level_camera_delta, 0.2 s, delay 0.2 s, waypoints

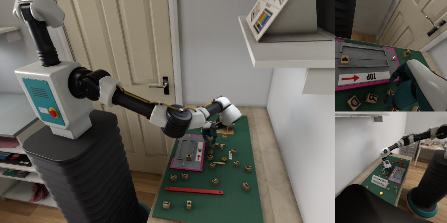R 158 718 848, -4 100 -5, -63 1 77, 18, tips 15 24 125, 15 70 125, 6 44 74, -10 40 66, -21 39 59. Base. Camera 789, -4 52 85, 100 9 0

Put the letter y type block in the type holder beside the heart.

R523500516505516494499t500500499i500499500m500500501r500500500l500500500 B500500500
